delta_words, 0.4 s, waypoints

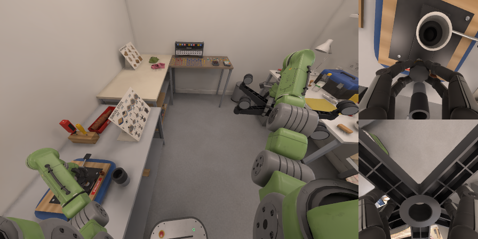R 491 438 517, 0 100 0, 43 0 90, 118, tips 17 -64 145, 18 70 144, -18 45 146, -18 -40 146. L -534 694 215, 1 100 -1, -19 1 98, 21, tips 19 20 146, 18 -17 146, -18 -17 146, -18 21 146. Base. Camera 1542, 0 71 70, 100 0 0

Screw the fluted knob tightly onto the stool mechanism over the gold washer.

R up 6 near 1 tipaway 0 close 15t502561493i498421490m498428458r498568461 L left 2 tipaway 0 open 6t500504500i500497500m500497500r500503500 B500500500
